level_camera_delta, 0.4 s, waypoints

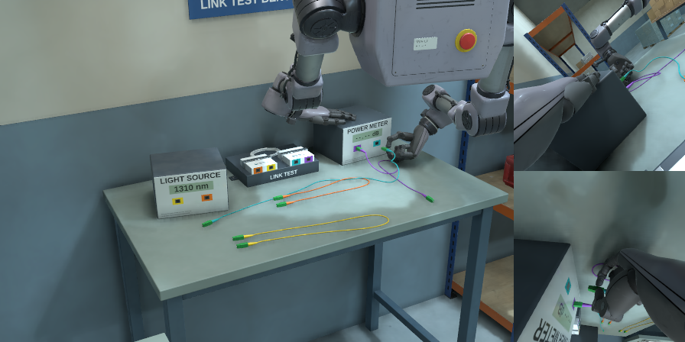R 390 741 1835, -100 9 1, 9 97 -23, 0, tips 16 37 108, 22 56 109, 5 44 66, -12 42 58, -28 40 53. L 213 714 1886, 39 91 11, -89 41 -19, 30, tips 55 -104 74, 30 -143 97, 5 -154 102, -20 -144 98, -44 -122 86. Base. Camera 789, -1 40 92, 100 3 0

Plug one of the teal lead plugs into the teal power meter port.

R524486454539470488500t500503499i499496499m500500499r500500501l500499501 L497517492496499509485t500499500i498513513m500514513r501508507l500500500 B500500500
